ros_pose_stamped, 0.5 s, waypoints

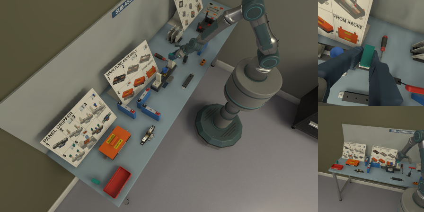R 536 367 206, 59 17 -78, 28 -96 0, 19. Base. Camera -131 1174 1334, 32 -35 -88, -66 -75 6
pose: {position: {x: 0.5358, y: 0.3666, z: 0.2060}, orientation: {x: -0.935, y: -0.135, z: -0.325, w: 0.046}}
gripper: {position: 0.0192}
base: {forward: 0.0000, left: 0.0000, turn_left: 0.000}

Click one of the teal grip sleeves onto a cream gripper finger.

pose: {position: {x: 0.5361, y: 0.3662, z: 0.1826}, orientation: {x: -0.935, y: -0.135, z: -0.325, w: 0.045}}
gripper: {position: 0.0000}
base: {forward: 0.0000, left: -0.0001, turn_left: 0.000}
